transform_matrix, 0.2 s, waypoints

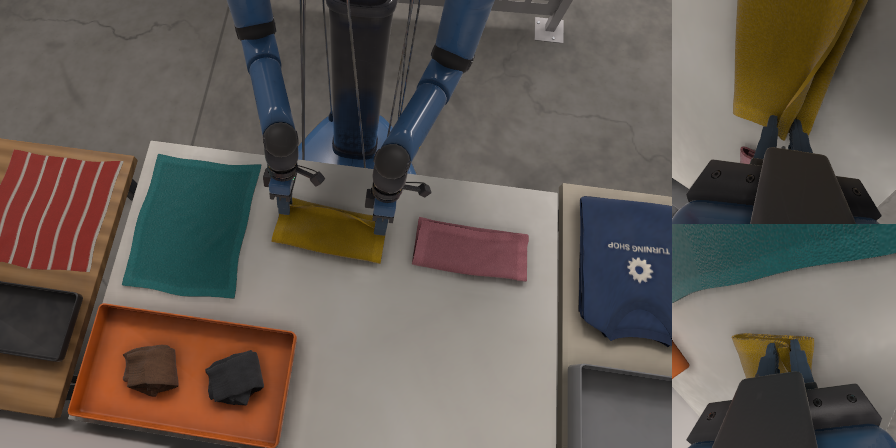R 387 -123 869, 34 0 -94, -94 0 -34, 20. L 406 123 869, 34 0 -94, -94 -1 -34, 20. Base. Camera 800 85 2039, -31 -6 -95, -15 99 -1
right matrix: 0.002 -0.942 0.336 0.387 -1.000 -0.001 0.001 -0.123 0.000 -0.336 -0.942 0.869; gripper: 0.020
left matrix: 0.006 -0.939 0.344 0.406 -1.000 -0.007 -0.002 0.123 0.004 -0.344 -0.939 0.869; gripper: 0.020
base: 0.000 0.000 0.000

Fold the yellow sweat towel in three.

right matrix: 0.002 -0.942 0.337 0.387 -1.000 -0.002 0.001 -0.123 0.000 -0.337 -0.942 0.869
left matrix: 0.006 -0.940 0.341 0.406 -1.000 -0.007 -0.001 0.123 0.004 -0.341 -0.940 0.869
